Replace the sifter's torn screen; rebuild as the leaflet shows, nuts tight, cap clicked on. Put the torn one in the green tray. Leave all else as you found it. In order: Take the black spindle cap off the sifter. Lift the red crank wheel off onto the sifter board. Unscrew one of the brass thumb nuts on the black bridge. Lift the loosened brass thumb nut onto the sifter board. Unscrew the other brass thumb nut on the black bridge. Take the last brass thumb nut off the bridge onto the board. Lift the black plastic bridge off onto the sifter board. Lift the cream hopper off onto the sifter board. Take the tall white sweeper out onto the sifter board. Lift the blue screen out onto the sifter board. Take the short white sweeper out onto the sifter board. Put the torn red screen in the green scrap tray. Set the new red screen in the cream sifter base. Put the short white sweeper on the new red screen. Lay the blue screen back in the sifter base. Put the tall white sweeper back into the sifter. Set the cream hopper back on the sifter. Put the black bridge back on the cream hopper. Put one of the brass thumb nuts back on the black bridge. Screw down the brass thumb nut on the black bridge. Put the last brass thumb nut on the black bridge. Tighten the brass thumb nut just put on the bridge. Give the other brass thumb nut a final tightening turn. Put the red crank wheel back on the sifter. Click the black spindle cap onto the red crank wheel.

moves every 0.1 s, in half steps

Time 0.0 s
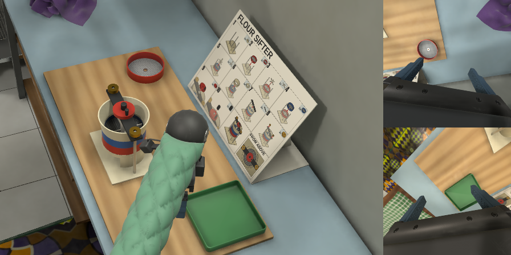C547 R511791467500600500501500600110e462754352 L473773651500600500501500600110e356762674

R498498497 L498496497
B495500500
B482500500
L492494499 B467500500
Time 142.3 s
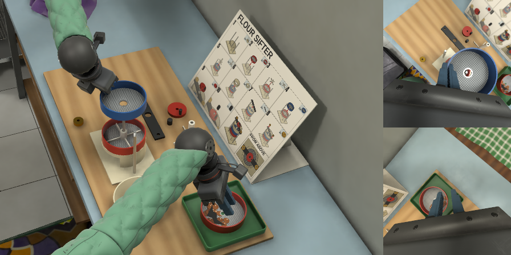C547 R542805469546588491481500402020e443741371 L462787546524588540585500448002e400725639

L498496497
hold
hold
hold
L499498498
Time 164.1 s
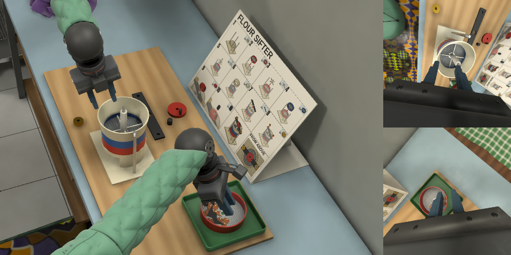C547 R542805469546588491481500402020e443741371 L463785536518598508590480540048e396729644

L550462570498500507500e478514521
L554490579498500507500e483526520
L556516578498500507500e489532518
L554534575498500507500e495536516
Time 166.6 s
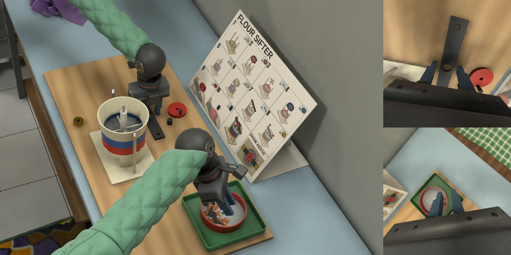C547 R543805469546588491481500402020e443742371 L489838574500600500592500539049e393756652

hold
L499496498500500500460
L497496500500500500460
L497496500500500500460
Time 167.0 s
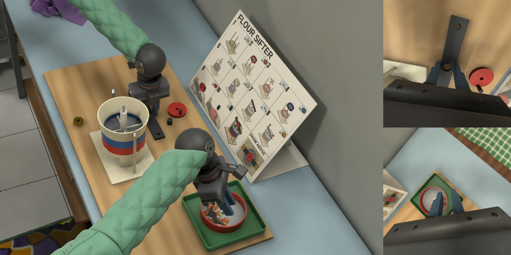C547 R543805469546588491481500402020e443742371 L489838574500600500592500539031e393756652

L499496498500500500490
L499496498500500500490
L499496498502500499490
hold
L496496498500500500500
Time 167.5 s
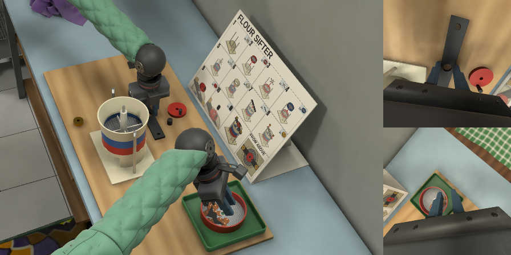C547 R543805469546588491481500402020e443742371 L489838574500600500592500539031e393756652

hold
L499496498
hold
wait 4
L497496500
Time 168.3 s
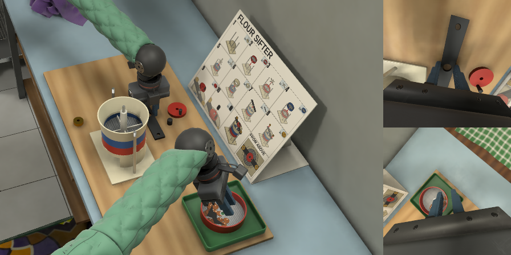C547 R543805469546588491481500402020e443742371 L489838574500600500592500539031e393756652

hold
hold
hold
L496468498e510490493
L498436497e507476492
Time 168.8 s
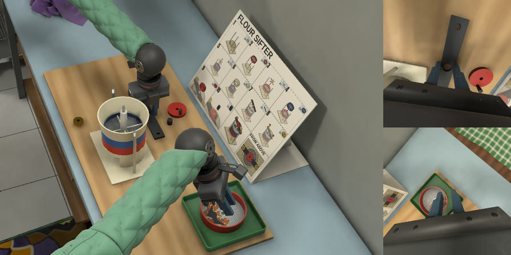C547 R543805469546588491481500402020e443742371 L489837574500600500592500539031e392755653

L496408495e504474495
L495398494e504476495
L496388491e506466491
L493388488e508462487
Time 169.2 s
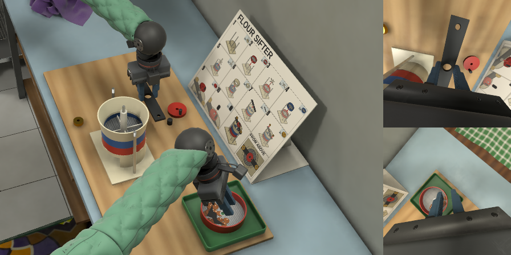C547 R542805469546588491481500402020e443741371 L489818574500600500592500539031e390747653

L491388482
L489390476
L485392466500498500500e517464480
L478400457e519458476
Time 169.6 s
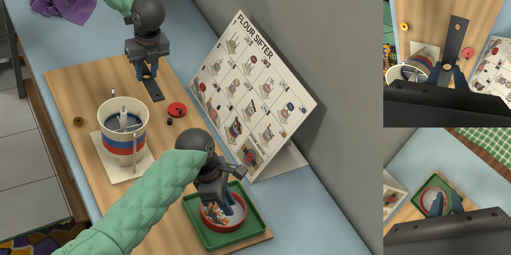C547 R543805469546588491481500402020e443741371 L487793569500600500592500540031e390739651

L472410439
L466432425
L460470413
L456502405e542484463
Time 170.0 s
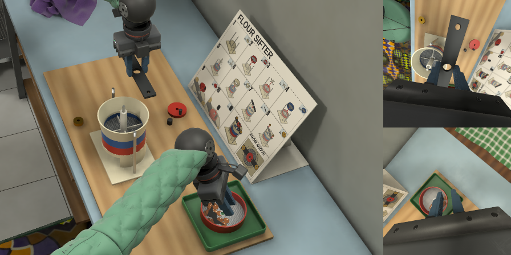C547 R542805469546588491481500402020e443742371 L480779553500600500592499540031e394732646

L460536413e544494465
L467554430e541510472
L479556456e533520480
L490546480e522520489
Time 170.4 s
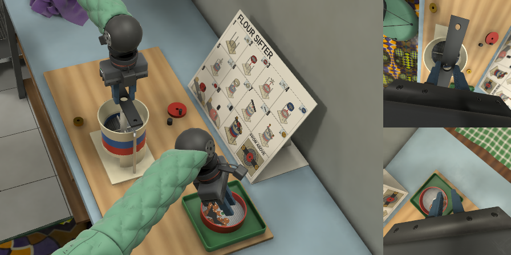C547 R543805469546588491481500402020e443741371 L474789539500600500592500540031e401732642

L495524494
L496504498
hold
hold
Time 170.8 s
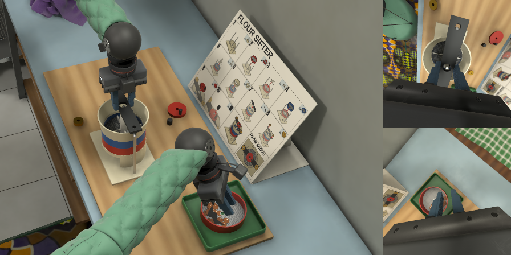C547 R542805469546588491481500402020e443741371 L474793538500600500592500540031e401733642

hold
hold
L499498498
L499498498
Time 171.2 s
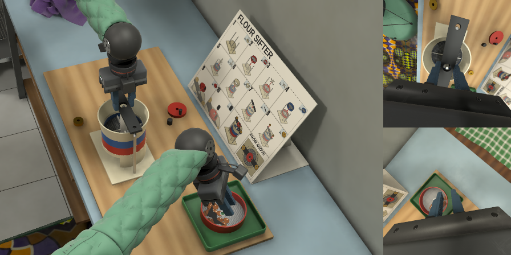C547 R543805469546588491481500402020e443741371 L474793538500600500592500540031e401733642

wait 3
L498498497
L498502497
L499506498
L499508498
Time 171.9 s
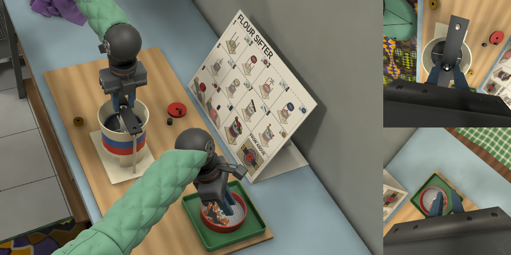C547 R543805469546588491481500402020e443741371 L474794538500600500592500540031e401734642

L496508498
L497496500
hold
L497492500
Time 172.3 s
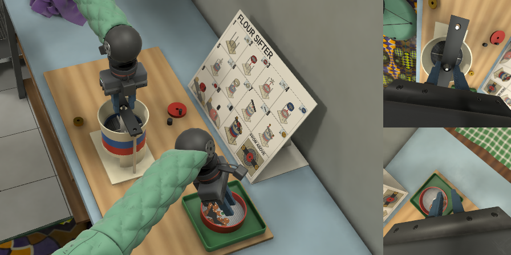C547 R543805469546588491481500402020e443741371 L474795538500600500592500540031e401734642

hold
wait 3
L496496498501498502500
L496498498
hold
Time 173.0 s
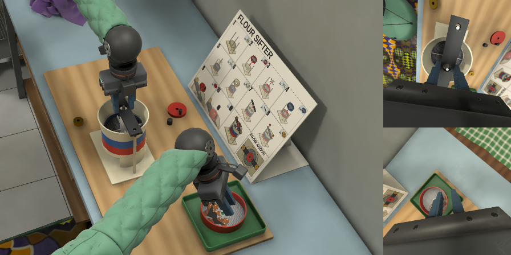C547 R543805469546588491481500402020e443741371 L474795538500600500591500540031e402734642

L499498498502502499500
L500496500
L498496501500498500500
hold
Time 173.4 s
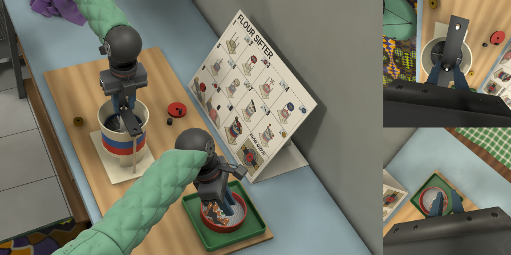C547 R543805469546588491481500402020e443741371 L474795538500600500591500541031e402734642

L494496499500502500500
hold
L497496500501500502500
L497500500
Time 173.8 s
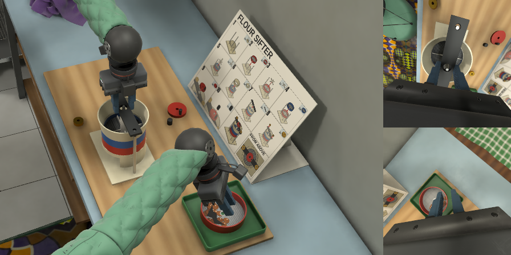C547 R543805469546588491481500402020e443741371 L474795538499600500592501540031e402735642

L497504500502498499500
L497506500
L497508500
L497508500
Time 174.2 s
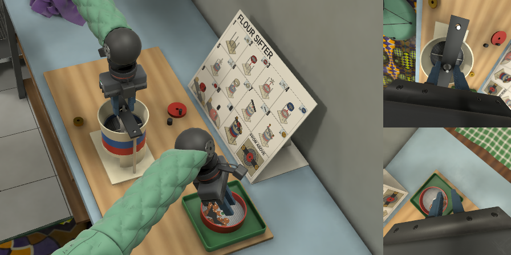C547 R543805469546588491481500402020e443741371 L474797538500600500591500541031e402735642

L497508500
L497508500
L497508500
L497506500
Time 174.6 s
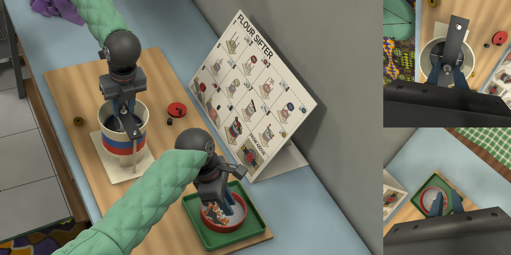C547 R542805469546588491481500402020e443741371 L474798538500600500591500541031e402736642

hold
L499496498
hold
hold
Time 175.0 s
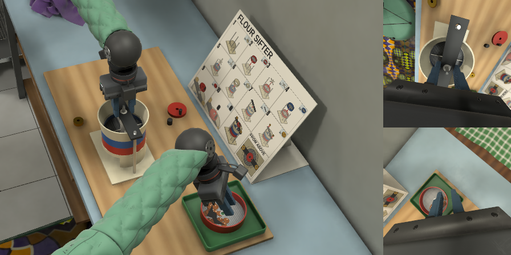C547 R543805469546588491481500402020e443742371 L474798538500600500591500541031e402736642

hold
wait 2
L496498498500502500500
hold
L499500498501500502500
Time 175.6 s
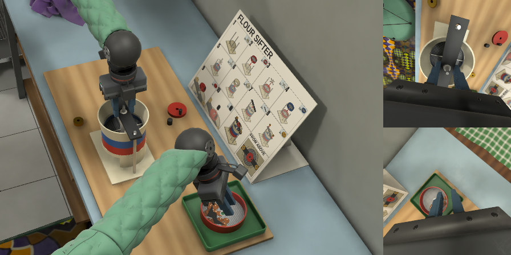C547 R543805469546588491481500402020e443741371 L474798538500600500592500540031e402736642

L499500498501498502500
L500500500
L498498501500502500500
L496496501500500500500
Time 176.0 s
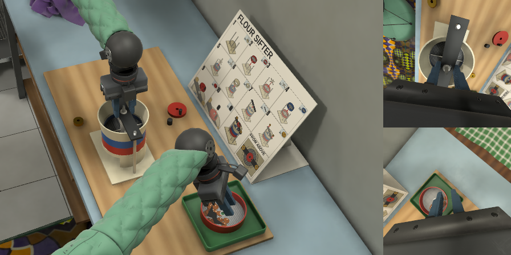C547 R543805469546588491481500402020e443741371 L474799538499600500592501540031e402737642

hold
hold
L496496498
L496498498
L497502500
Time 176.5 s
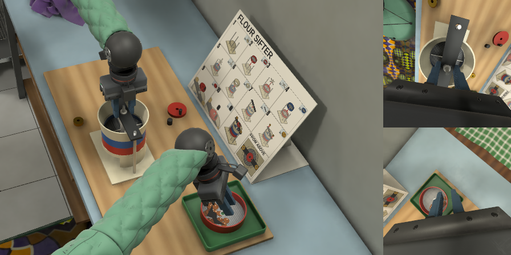C547 R542805469546588491481500402020e443741371 L474799538500600500591500541031e402737642

hold
hold
L499496498500500500500
hold
hold
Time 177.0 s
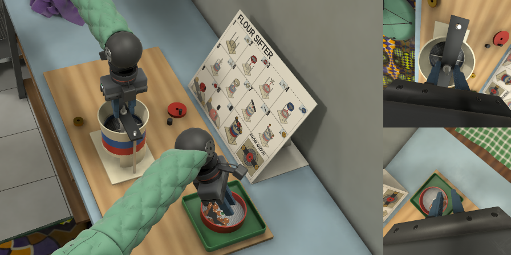C547 R543805469546588491481500402020e443741371 L474799538500600500591501541031e402737642

hold
L496498498500500500517
hold
hold
hold
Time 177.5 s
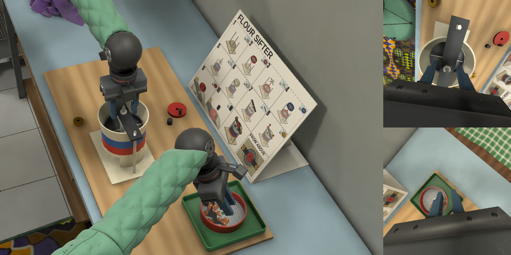C547 R543805469546588491481500402020e443741371 L474800538499600500591501541048e402737642

L499494498
L497476500502496499500
L494452502502490499494
L477436512502480499500
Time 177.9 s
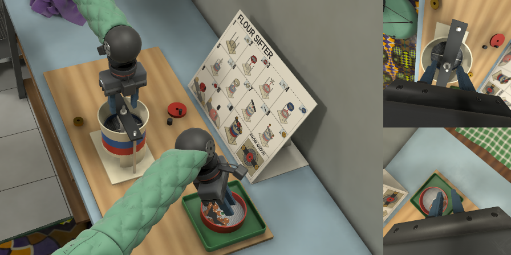C547 R543805469546588491481500402020e443741371 L473793539500600500589500545047e402736642

L458432527500470500500e467482520
L438450541500464500500e451492534
L428478551500462500500e441508544
L425508554500462500500e439522546
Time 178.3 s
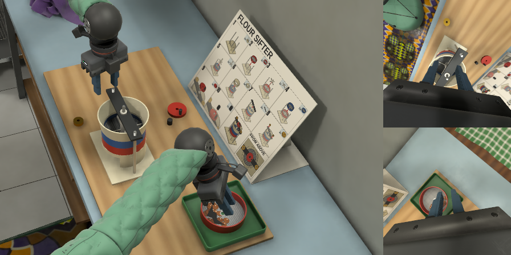C547 R542805469546588491481500402020e443741371 L462785546500600500576500565042e389734650

L427528552501464502500
L435548544501464502500
L440564540500462500500
L450574533500464500500
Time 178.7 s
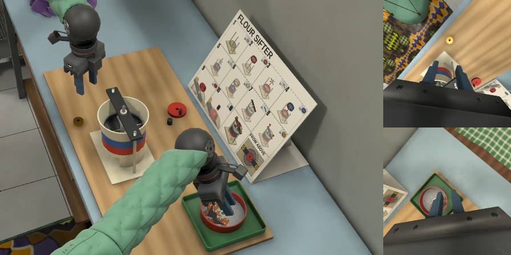C547 R543805469546588491481500402020e443742371 L446798558501600500553500585042e375742660

L459580528500464500500e468540521
L468584521501464502500e481532514
L475588516500464500500e487532510
L482588509500464500500
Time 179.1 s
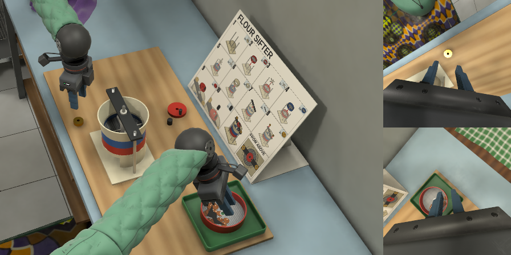C547 R543805469546588491481500402020e443742371 L440817562500600500528500596042e368750664

L488582507500466500500
L491568502500474500500
L494550499500480500500
L496526498500488500500
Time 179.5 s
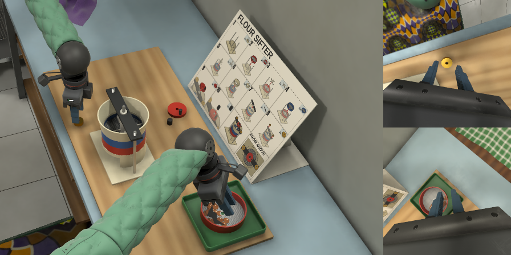C547 R543805469546588491481500402020e443742371 L439831563499600500509500600042e368755665

L497508500
L499498498
hold
hold
L499508498
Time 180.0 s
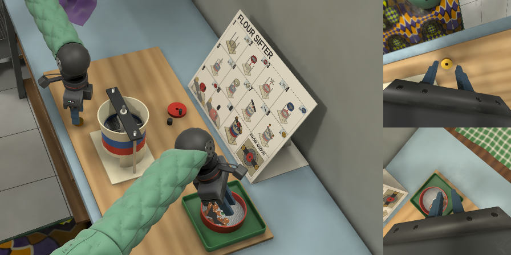C547 R543805469546588491481500402020e443742371 L439832563499600500509500600042e368756665

L499524498
L499528498500500497500
L498520497
L498510497
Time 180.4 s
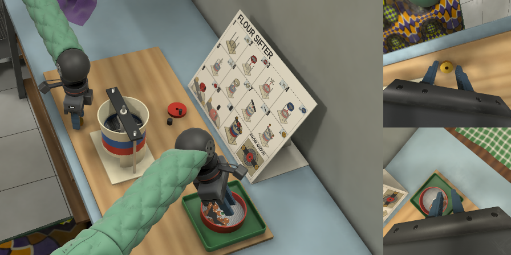C547 R543805469546588491481500402020e443742371 L439837563500600500509500600042e369758665

hold
hold
L499496498500500500460
L499496498500500500460
